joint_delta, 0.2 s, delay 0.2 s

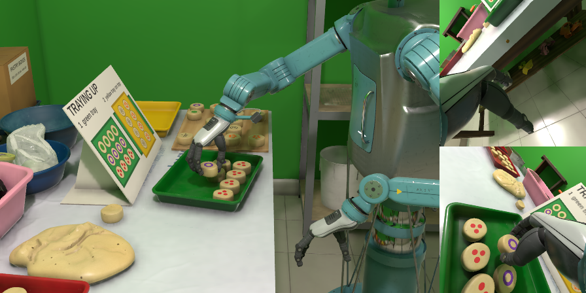R joints 64 11 -68 87 31 -71 42, 547 32 848, 0 0 -100, 90 44 0, 40, tips 15 18 124, 21 72 125, 4 73 125. L joints -31 28 -14 129 -9 -52 36, 275 240 695, 0 0 -100, -100 0 0, 96, tips 15 12 123, 21 -106 124, 4 -106 125. Torso joints 277. Base. Camera 560 1309 1449, -3 -92 -39, -100 4 -1

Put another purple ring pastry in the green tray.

R464493486457467554498485t501509499i500494499m500498500 B500500500
